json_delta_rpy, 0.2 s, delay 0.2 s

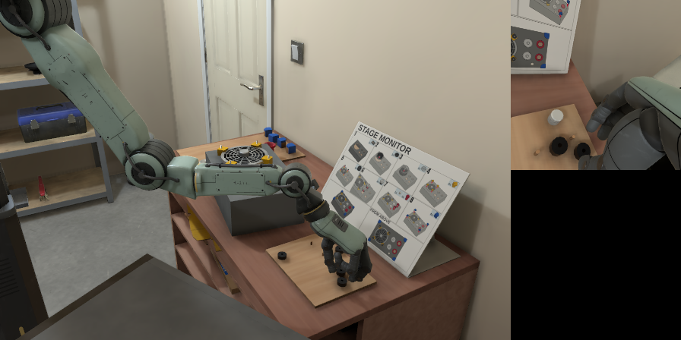R 567 -462 56, 0 0 -100, 50 -86 0, 33, tips 20 30 149, 31 83 150, 8 82 150, -13 49 80. Base. Camera -69 -1046 747, 49 75 -45, 83 -56 -2

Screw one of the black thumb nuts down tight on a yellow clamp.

{"arm": {"position": {"x": -0.2, "y": -0.1, "z": -10.7}, "rotation": {"roll": 0.0, "pitch": 0.0, "yaw": -0.2}}}
